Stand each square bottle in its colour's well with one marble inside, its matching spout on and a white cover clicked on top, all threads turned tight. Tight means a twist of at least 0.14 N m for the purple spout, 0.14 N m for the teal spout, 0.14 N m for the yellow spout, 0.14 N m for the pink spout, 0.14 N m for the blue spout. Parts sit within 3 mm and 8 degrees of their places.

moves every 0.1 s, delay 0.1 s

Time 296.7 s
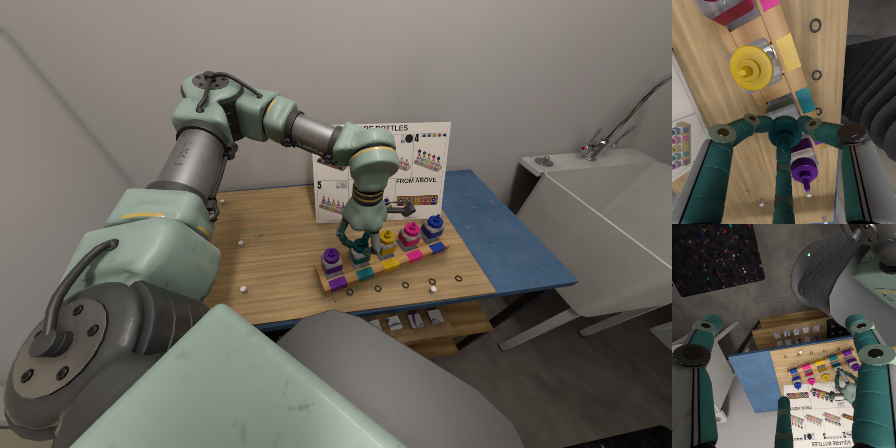C547 R583529251500600500416500554142t500418647i571541647m429541647e604481184 L516608335500600500533500406031t500525646i520489646m480488646e450535352 E532547

L499500499500562500500
L499500499500562500500i478511488m522513487
L499500499500551500500
L499500499500533500500
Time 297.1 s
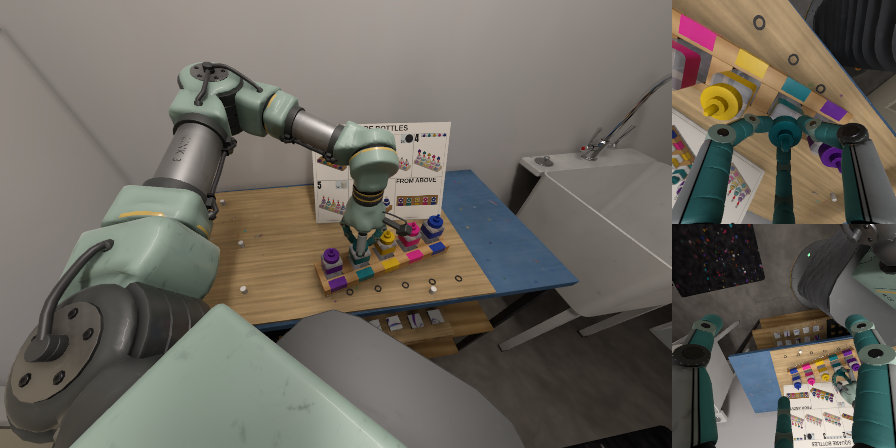C547 R583529251500600500416500554142t500418647i571541647m429541647e604481184 L516608335500600500470500405031t500525646i519489646m480488646e450532352 E532547

hold
hold
Lt500483493m523513487
hold
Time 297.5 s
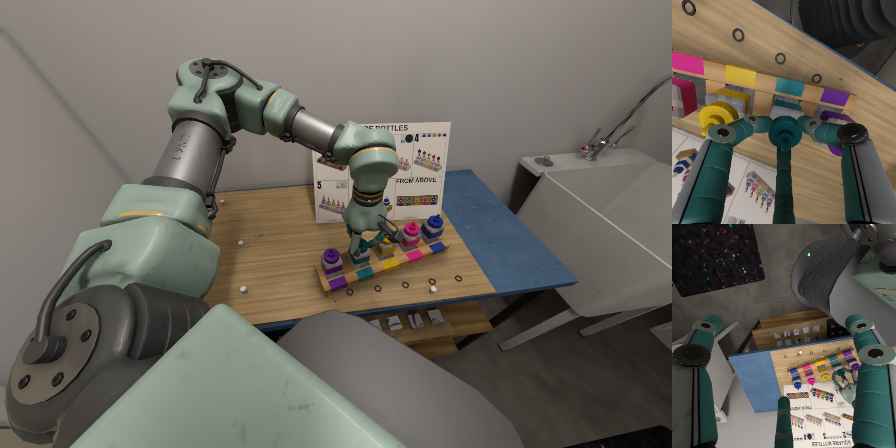C547 R583529251500600500416500554142t500418647i571541647m429541647e604481184 L516608335500600500457500410031t500525646i519489646m480488646e450531352 E532547

L499499499t500484493m522513488
Lt500492497i489505495m511507495
Lt500501500i500500501m500500501
Lt500502500i501499500m499499500
Lt500503500i502499500m498499500
Li502499499m498499499
Lt500502500
Lt500500499
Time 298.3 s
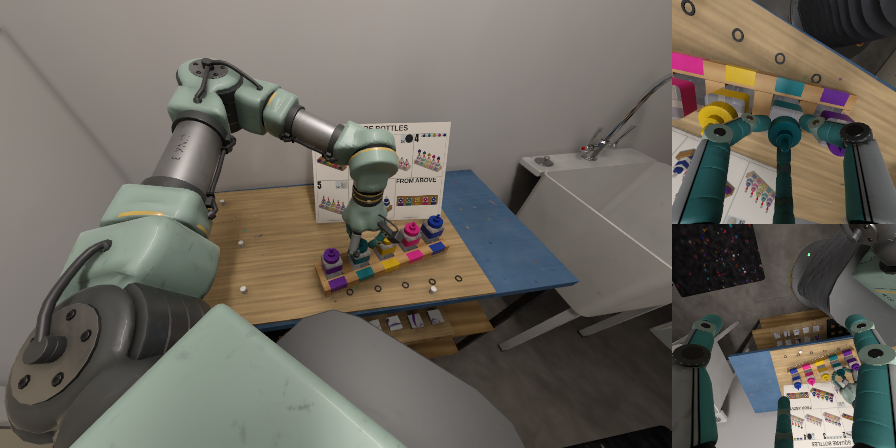C547 R583529251500600500416500554142t500418647i571541647m429541647e604481184 L516608335500600500457500410038t500529646i522487646m476486646e450531352 E532547

Lt500499500i502499500
L500499499500485500500t500500501i502499501m499499501
L500499499500462500500t500501501i502499501m498499501
L500499499500440500500i502499501
